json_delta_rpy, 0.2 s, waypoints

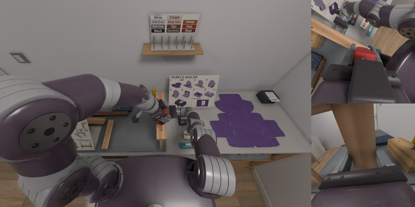R 531 -52 123, 1 100 -1, 100 -1 0, 70. L 318 -51 419, 15 -47 -87, -95 -30 0, 46. Base. Head -1 53. Camera 17 -2 921, 60 -1 -80, -2 -100 0

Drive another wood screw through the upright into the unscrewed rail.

{"right": {"position": {"x": 0.1, "y": -0.1, "z": 0.9}, "rotation": {"roll": 0.4, "pitch": 0.1, "yaw": 0.0}, "grip": 0.63}, "left": {"position": {"x": -1.1, "y": -3.1, "z": -0.7}, "rotation": {"roll": 0.2, "pitch": 0.6, "yaw": -0.1}, "grip": 0.38}, "base": {"forward": 0.1, "left": 0.0, "turn_left": 0.0}}
